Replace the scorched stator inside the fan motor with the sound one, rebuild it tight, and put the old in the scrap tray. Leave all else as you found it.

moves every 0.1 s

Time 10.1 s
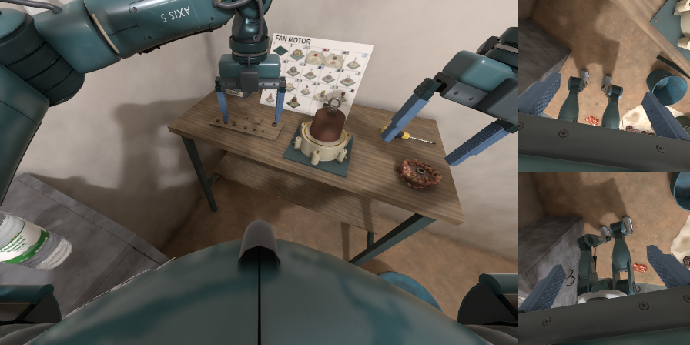C550 R567553308477597493595521479110e630526260 L495563345500600500600500500110e429520312 E500550

R499495500500500496500e497490504
R500496500500500497500e498492502
R500496500500500497500e498494503
Re498495502
R500498500500500498500
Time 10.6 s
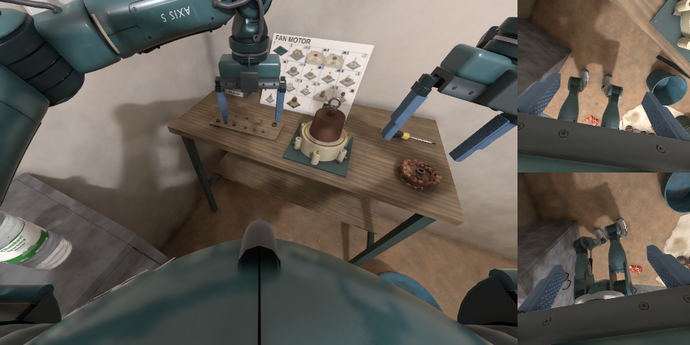C550 R567551308483598493596515478110e629522262 L495563345500600500600500500110e429520312 E500550

hold
hold
hold
R484485503504497509460 L485491489500499495460
R467470505507495518460 L471483478499498491460
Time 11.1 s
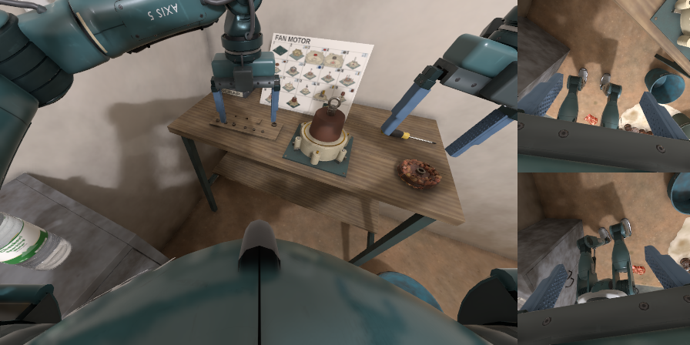C550 R563547309475597496595524482100e628521262 L491560342504600500600496501099e425520311 E500550

R458462505508493523460 L462478473499498489460
R462465505506493521460 L463478473499498489460
R478478504504496514465 L464478473499498489466
R492491501 L464479473499498489500
L463479472499498488500
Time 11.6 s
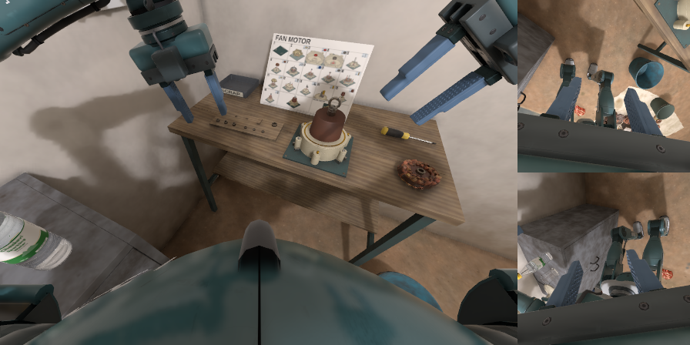C550 R550536310453588501588547491060e628519264 L474550329522598499597478504059e398522299 E500550

R500500500 L463478472499499488500
L463478473499499489500
L464478473499498489500e464505459
Re500497498 L464478473499498489500e467505456
L466479475499498490500
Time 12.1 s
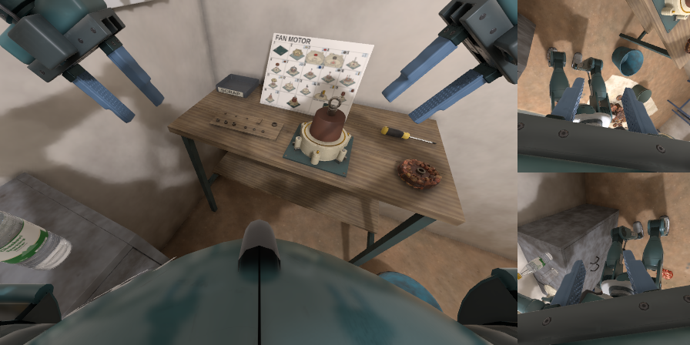C550 R550536311453588501588547491052e628519264 L455539315542591500591458508052e378525279 E500550

L478486484499499494500
L492495494
hold
L501501500500500500500
hold
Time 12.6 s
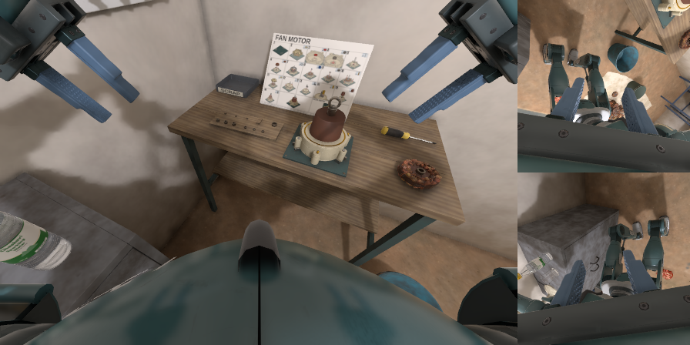C550 R550536311453588501588547491052e628519263 L450535311547588500588453509052e374527272 E500550

hold
hold
B506500495
B517499486
L500500502 B530498476
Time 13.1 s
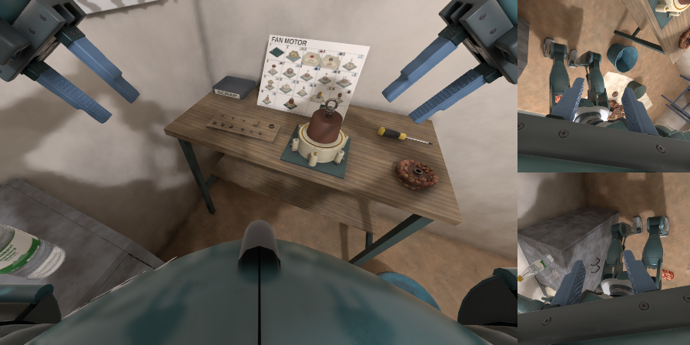C550 R550535311453588501588547491052e628519264 L450535311547588500588453509052e374527273 E500550

B541497466
B550496458
B558495452
B564494448
B567493445
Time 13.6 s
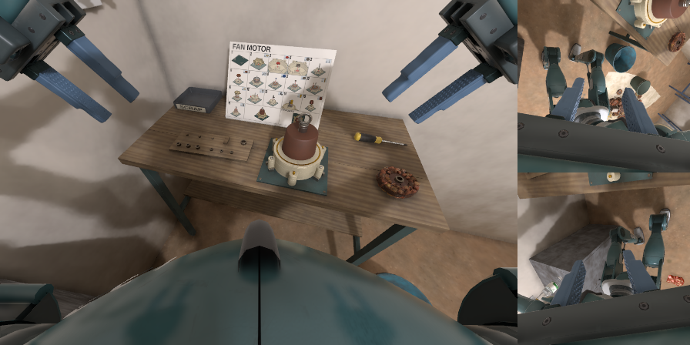C550 R550535311453588501588547491052e627519262 L450535311547588500588453509052e373527266 E500550

B567493444
B566494445
B562494448
B556495453
B547496460
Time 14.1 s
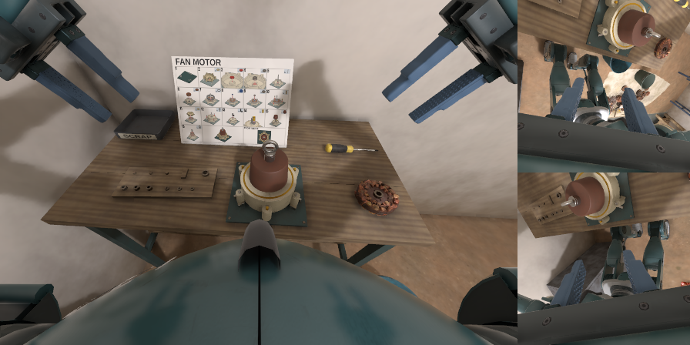C550 R550536310453588501588547491052e628518263 L450535311547588500588453509052e374527272 E500550

B537497468
B526498478
B515499488
hold
hold
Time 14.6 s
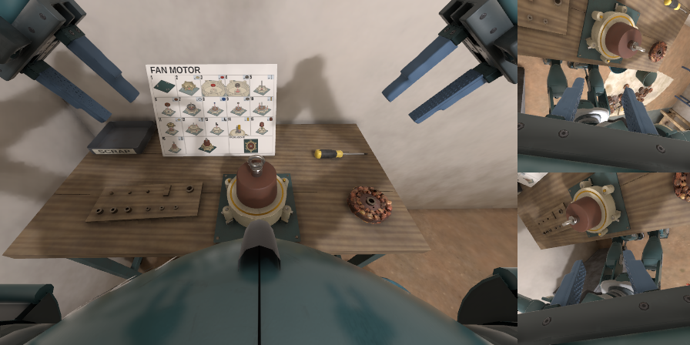C550 R550536310453588500588547491052e628519263 L450535311547588500588453509052e374527272 E500550

hold
hold
hold
hold
hold
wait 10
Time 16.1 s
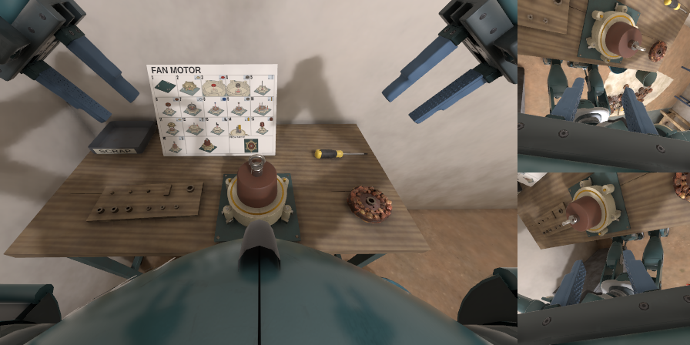C550 R550536311453588501588547491052e628519263 L450535311547588500588453509052e374527272 E500550

R518507499498520495500 L517508506499485505484
R537514497496540489500 L534515511498469510500
R548517494495549488500 L544518512497463512500
R547517493493550488500 L543518512496462512500
R545516493490550490500 L541519512494461511500e543473540
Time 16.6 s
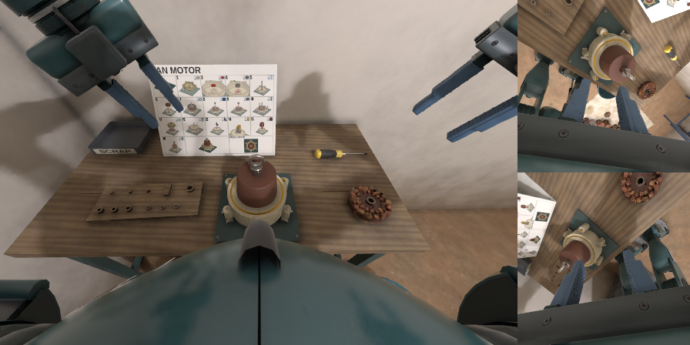C550 R567541309475595519570532436052e632524253 L465542316528595514580469551036e384519286 E500550

R546516492488550491500 L541518511493461509500e549473537
R546516490487550494500 L542517510492462508500e553476533
R545516489486550496500 L542518509490462507500
R543515489485551498500 L542518508489462505500
R539514489486547500500 L542519507489463504500
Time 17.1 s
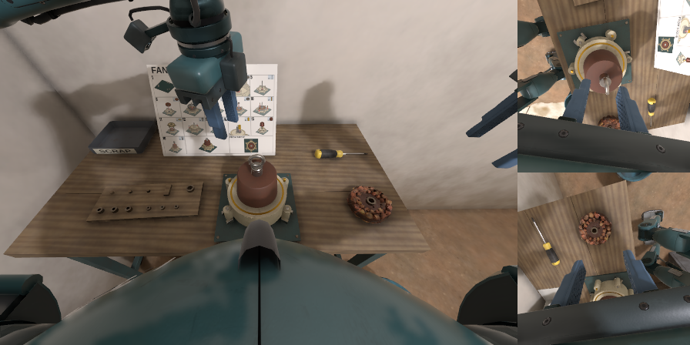C550 R591549304499600507492507401052e634529246 L487552321504600509530490595036e412509303 E500550

R524509493491530501500 L534527505491470502500
R509504497 L523533503494480501500
L511523502497490500500
L503508501
hold
